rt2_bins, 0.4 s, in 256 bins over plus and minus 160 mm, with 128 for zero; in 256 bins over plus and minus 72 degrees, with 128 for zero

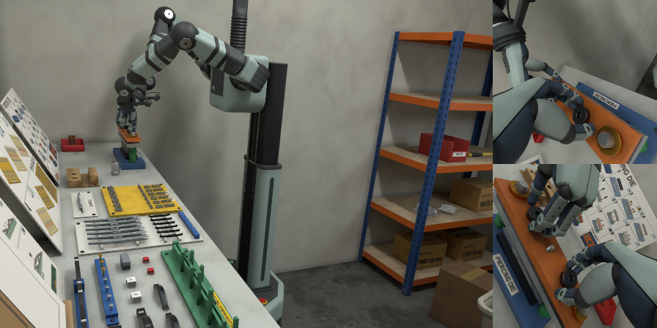R 471 -107 136, 0 -1 -100, 94 33 0, 32, tips 12 16 105, 21 60 106, 5 61 105, -8 35 49. L 469 -3 138, 0 -1 -100, 28 96 -1, 32, tips 13 -17 105, 21 -61 106, 6 -62 106, -9 -36 48. Base. Camera 734 1629 470, -41 -87 -26, -91 40 8

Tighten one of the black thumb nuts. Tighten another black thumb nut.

0 128 128 128 128 129 206 151 128 129 128 128 128 128 128 128 128 128 127 131 128 126 128 129 129 207 151 128 127 128 128 128 128 128 129 128 129 129 131 128 128 128
